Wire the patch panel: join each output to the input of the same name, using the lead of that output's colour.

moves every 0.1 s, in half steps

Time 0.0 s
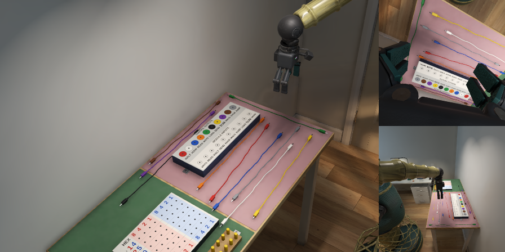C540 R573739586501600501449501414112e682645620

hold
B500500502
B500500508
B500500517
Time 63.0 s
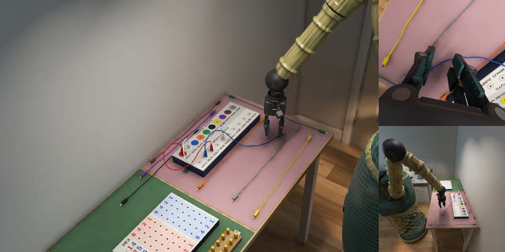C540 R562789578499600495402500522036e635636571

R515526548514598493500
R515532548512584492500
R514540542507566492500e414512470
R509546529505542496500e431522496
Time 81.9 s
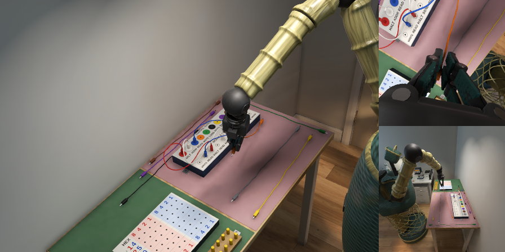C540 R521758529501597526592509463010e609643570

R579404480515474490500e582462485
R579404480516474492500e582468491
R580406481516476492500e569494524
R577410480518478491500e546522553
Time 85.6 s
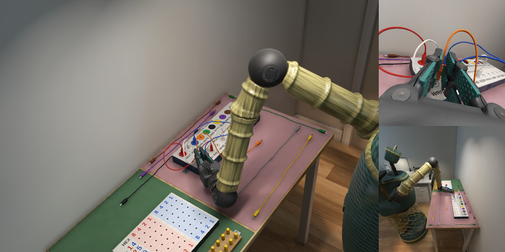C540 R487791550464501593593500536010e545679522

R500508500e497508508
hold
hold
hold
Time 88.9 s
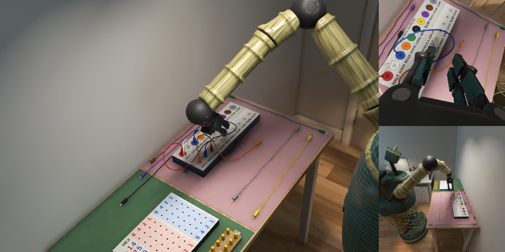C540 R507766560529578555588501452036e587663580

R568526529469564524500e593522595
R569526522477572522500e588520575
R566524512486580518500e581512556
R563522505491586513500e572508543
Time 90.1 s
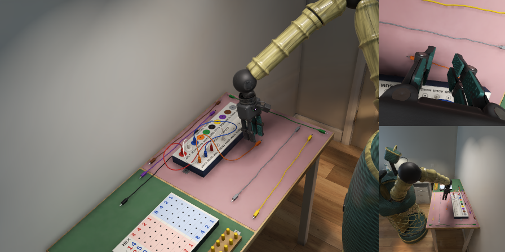C540 R541782565511598486423500436036e631660601

R504526509513596505500e497440439
R501526515515598504500e475434421
R497526521514598502500e456434408
R497524530514598497500e438438399
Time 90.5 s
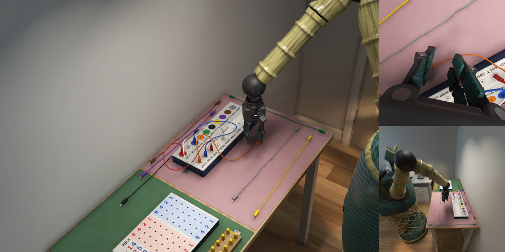C540 R541788568500600493400500504036e627647585

R497526539515596495500e424452399
R499530545513592494500e420468408
R501536544511578495500e422488431
R502540537508562494500
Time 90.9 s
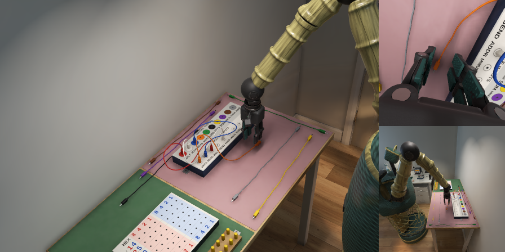C540 R541794577502600502424500565036e611640567

R502546523505538496500
R502546513504518498500
R502536504502508499500
R502524499
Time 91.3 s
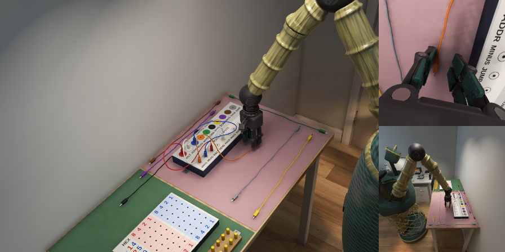C540 R541804581505600504438500579036e600644563

R502512499
hold
hold
R507502492500484500484e507500510
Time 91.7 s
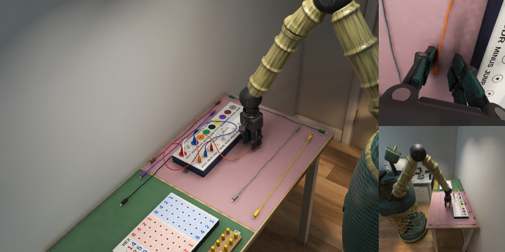C540 R541805580504600504438500579036e598644563

R514508487500470500500e511502513
R511510490500478500500e504504509
R503510496
R499514498500498500500
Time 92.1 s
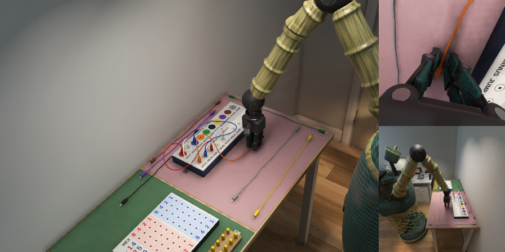C540 R543807579504600504428500569020e599645565

R500518500
R502512499
hold
R500502500500500500480
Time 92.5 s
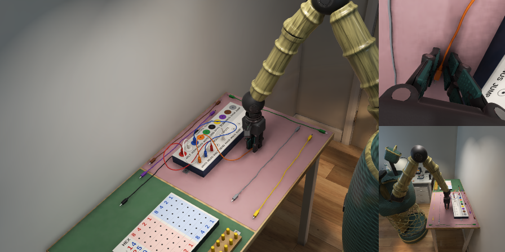C540 R543809579504600504427500569020e597646566

hold
R500502500
hold
hold
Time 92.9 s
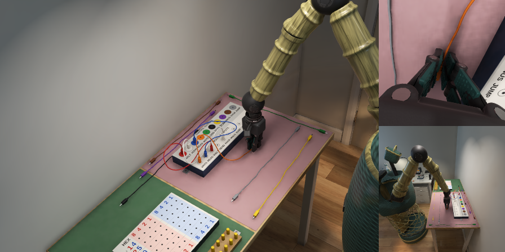C540 R543809579504600504427500569010e597646566

hold
R500488500
R499472498
R493444499495500504500e562480517
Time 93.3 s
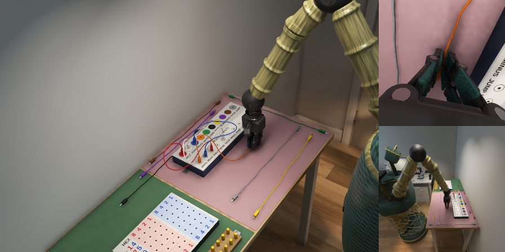C540 R543805579504600504427500568010e599645565

R485422501488500512500e597478540
R470404508477500522500e619484553
R453394514467498529500e623496561
R435392516460496537500e618518578
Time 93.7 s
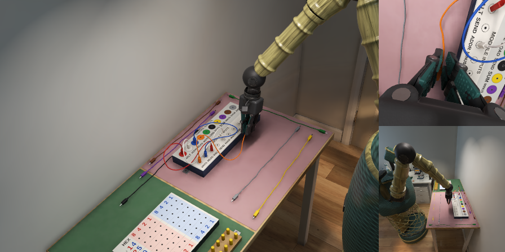C540 R535784580487598485427500568010e622641575

R424396521456496541500e606540591
R421402525453496545500e586556596
R420406528451496546500e567566592
R423418529451498546500e544576590
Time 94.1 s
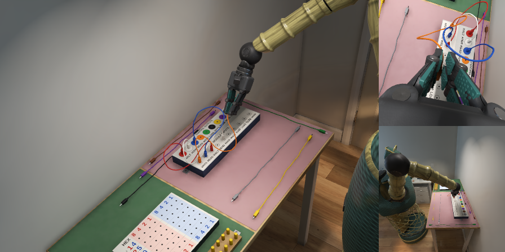C540 R518764585460579453424500565010e640651593

R423436529450498544500e527596596
R424468530452498543500e505616602
R425502534452498543500e483626597
R437534531455498540500e464622582
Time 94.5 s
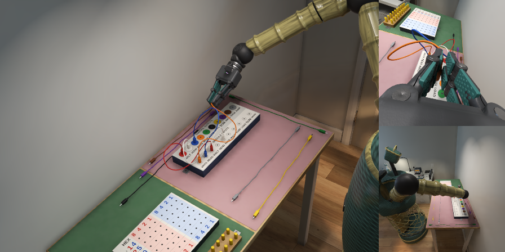C540 R503759591443543430422500563010e640672612

R450556526461500534500e454614565
R460570519466500530500e447608552
R465578510472500525500e448608545
R469580500477500518500e455598535
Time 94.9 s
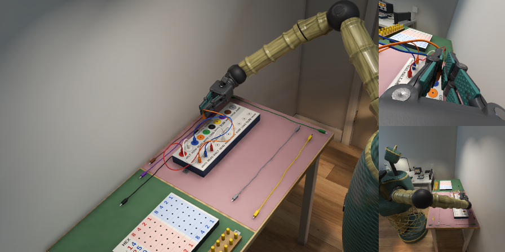C540 R494773594438514422422500562010e629694623

R475572490487502511500
R482556482
R489538481500500500500
R492524488
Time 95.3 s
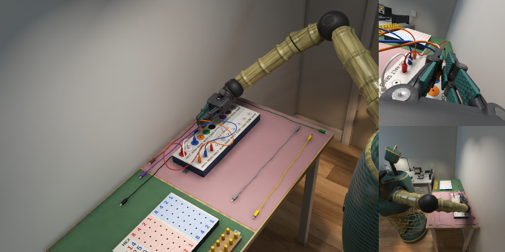C540 R491784591438509422422500562010e622706626

hold
R499502498
hold
R501500497
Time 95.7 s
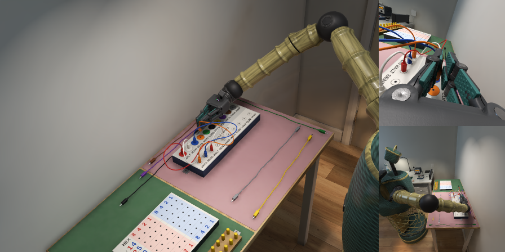C540 R490784591438509422422500562010e621706626

hold
hold
hold
hold
hold
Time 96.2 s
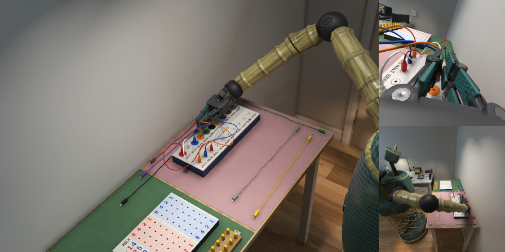C540 R491785591438509422422500562010e621706626

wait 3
R497510499
R496522500
R496526500
R498520501
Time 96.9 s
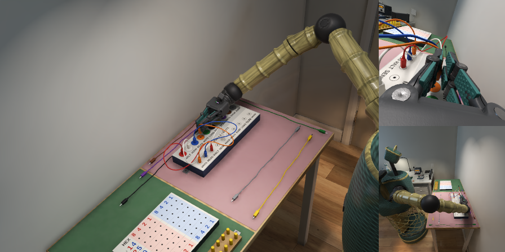C540 R490789591438509422422500562010e619708626

R502520499
R502524499
R500528500
R502530499
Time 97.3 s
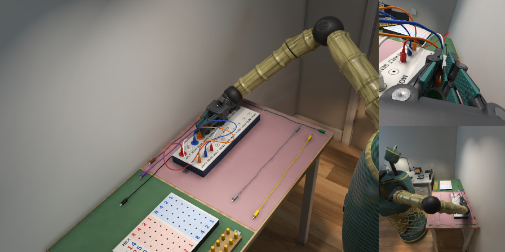C540 R490793591438508422422500562010e618712627

R502526499
hold
R500516500
hold
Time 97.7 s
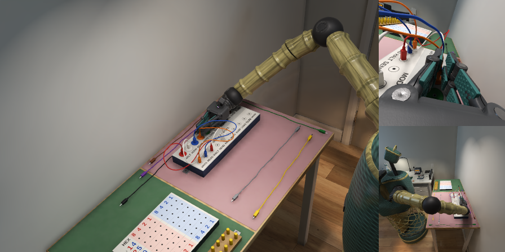C540 R490794591438508422422500562010e617712627

hold
R499506498
R499498498500500500512
hold
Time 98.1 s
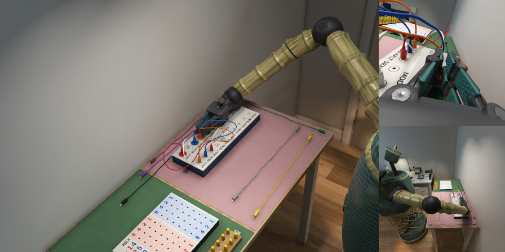C540 R490794591438509422422500563015e618711627

R501496497
hold
hold
R504494505
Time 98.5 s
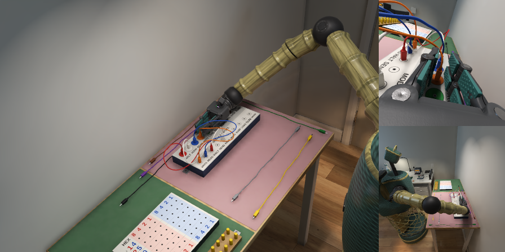C540 R490794591438509422422500563022e618711627

R511488514
R523468524502502499500
R532450529505506496514
R538434524508512494500e580454501
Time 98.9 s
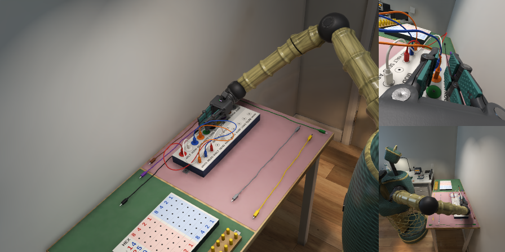C540 R494788596436511424423500564024e625707627

R540428514511516490500e591446496
R541430507512516488500e587434487
R538438500513518485500
R537446493515518484500
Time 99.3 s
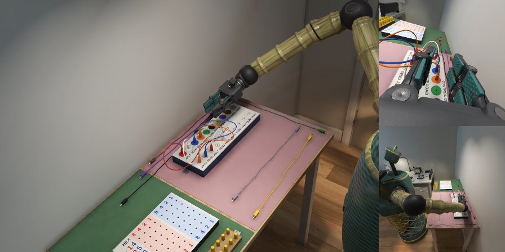C540 R502775599429521432431500572036e644694625

R539450490515520484500
R548462488514522482500
R556476488513522480500
R563486487512524479500
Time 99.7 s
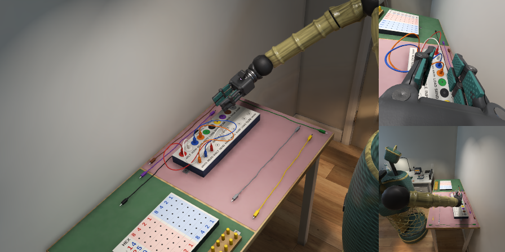C540 R512766597423536447444500583036e658678617

R578502487514528473500e548402425
R592516489515532471500e540398414
R582520489511528472500e524412422
R561518493507520479500e482410417
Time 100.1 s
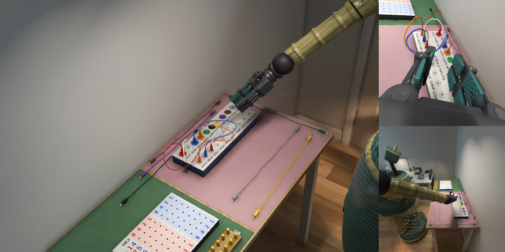C540 R529767595422554469463500593036e669660602

R547520497506516481500e440396398
R544518494506516481500e424398388
R550516493506520479500e422408385
R563520496504524476500e423418382
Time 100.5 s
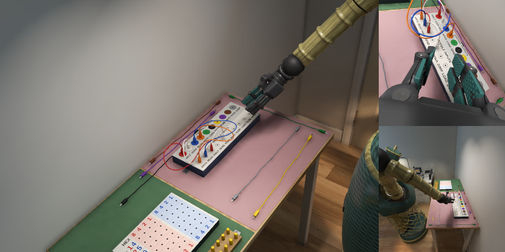C540 R542771594427567484478500598036e658640581

R571524499503526474500e426430385
R581530498503530470500e426442385
R596534500502534463500e415450379
R606538502499538461500e392460373
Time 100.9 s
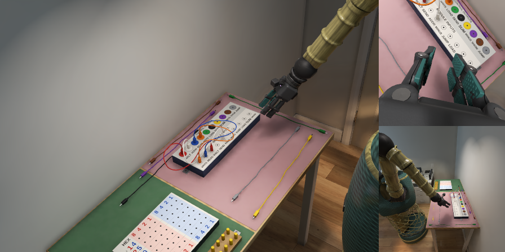C540 R557776595439579498497501600036e644628557

R606538504496538460500e366476374
R607542506493540459500e341498384
R611544509491540458500e322522399
R615546509487540460500e320544427
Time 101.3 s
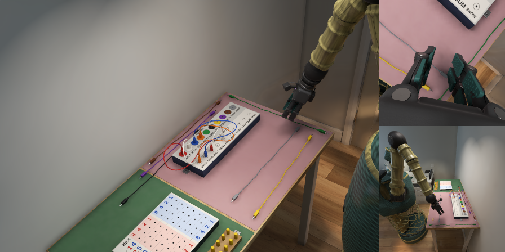C540 R584785597469594509530500595036e615626533

R618546510483542461500
R609548509483538466500
R590554507483530470500
R564558504488522479500
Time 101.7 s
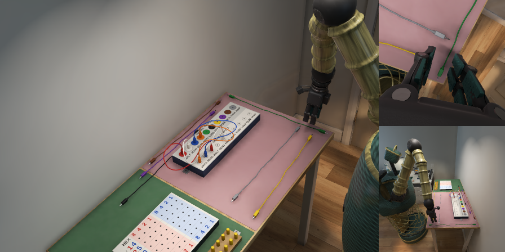C540 R606795599494600503554501584036e588638532

R537556502491512486500
R518546500497506493500
R506534499
R501518497
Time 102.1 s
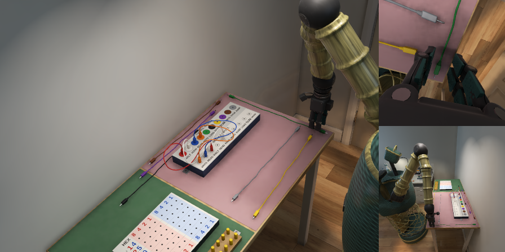C540 R612805599500600500560500580036e583644543

R499506498
hold
hold
R500502500500500500484
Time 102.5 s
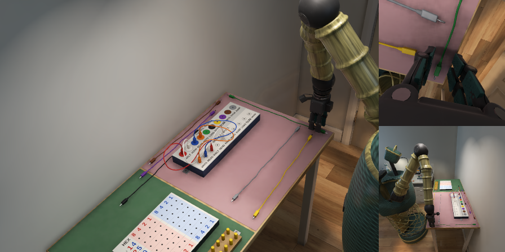C540 R611805599500600500560500580036e583644544

R501510497500504500500
R502518495500506500500
R503522496
R502520499500502500500
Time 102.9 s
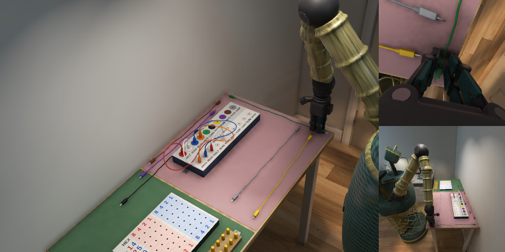C540 R612809599500600500562500579020e584645548

hold
R500506500500500500480
hold
R500506500
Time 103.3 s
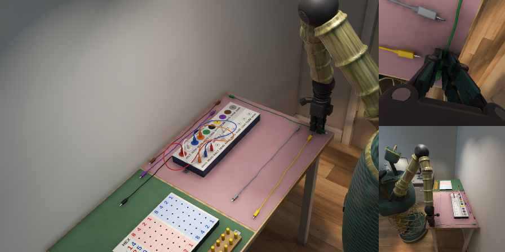C540 R612810599500600499562501578010e584646549

hold
hold
hold
R500492500
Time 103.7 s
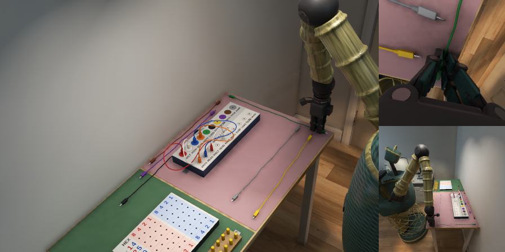C540 R612809599500600500562500578010e584646549

R500476500
R492454497504494505500
R480436496507486510500
R460432495511474519500
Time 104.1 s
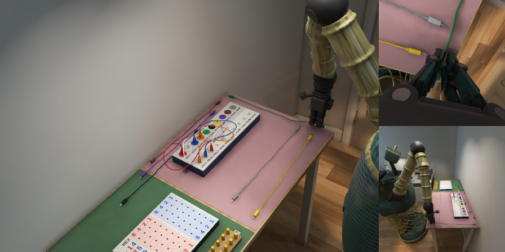C540 R610801598496600502558500581010e588640540

R435436494515462526500e618428463
R420450495517456534500e633438495
R409462495517454540500e628458527
R404468500516460548500e607476546
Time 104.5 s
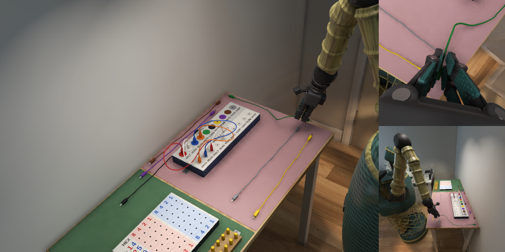C540 R591789597467594509527500596010e612628537

R404468504513468554500e554496547
R407470510513480558500e493514541
R409472515512492561500e446530540
R413472518511498564500e458536565
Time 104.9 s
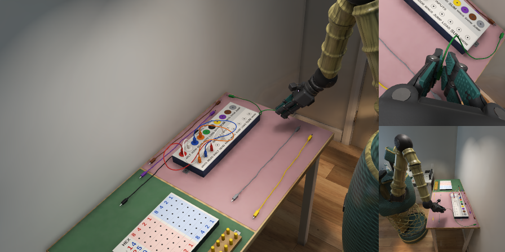C540 R571783599431571510515501599010e613630545

R417474520512500565500e495540600
R421478520512500565500e517552627
R420484519512500565500e520566642
R419490517512500561500e512580643
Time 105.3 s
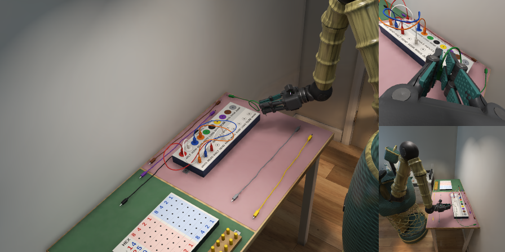C540 R554778602406532514515500599010e614640568

R423496515510500557500e504592636
R432508515507500546500e501594622
R437522513504502531500e505588602
R447530510502502519500
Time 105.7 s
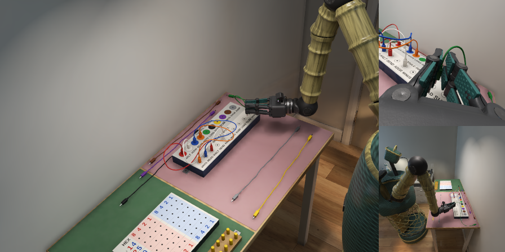C540 R539780605401503515515500599010e614657592

R456534506
R467528505
R479520503
R491510500
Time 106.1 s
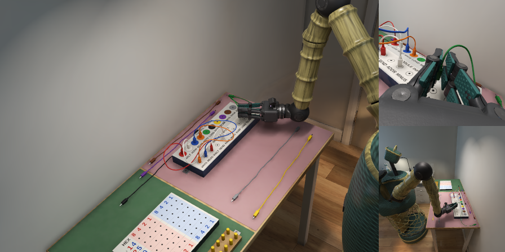C540 R533785606401501515515500599010e610666598

hold
hold
hold
R498510501
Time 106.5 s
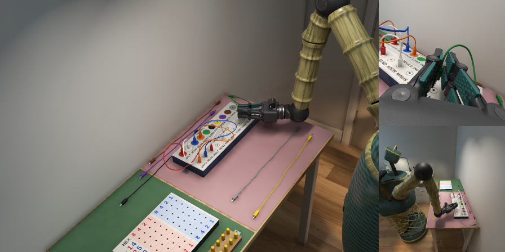C540 R533786606401501515515500599010e609666598

R497522504
R499524503
R500522500
R501520497e484520508
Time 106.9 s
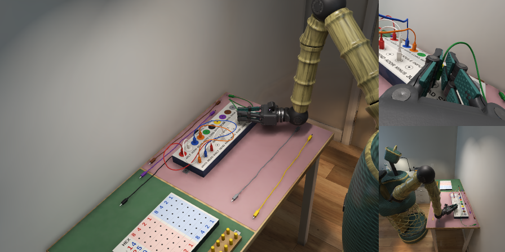C540 R532791606401501516516500599010e607671601

R499522498
R499522498
R499520498
R500516500
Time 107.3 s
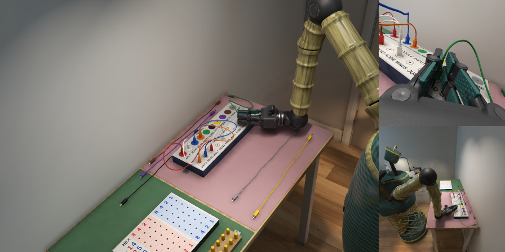C540 R532794606401500516516500599010e605675603

hold
hold
R500504500
R500500500499500498512
hold
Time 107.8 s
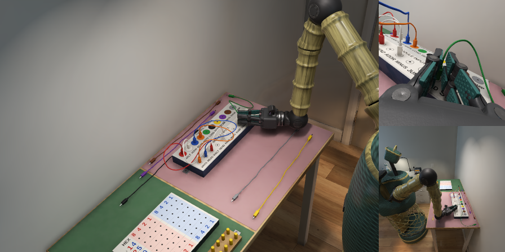C540 R532794606401500515515500599010e605675604

R499498498
hold
R502498499
R508496498499498498500
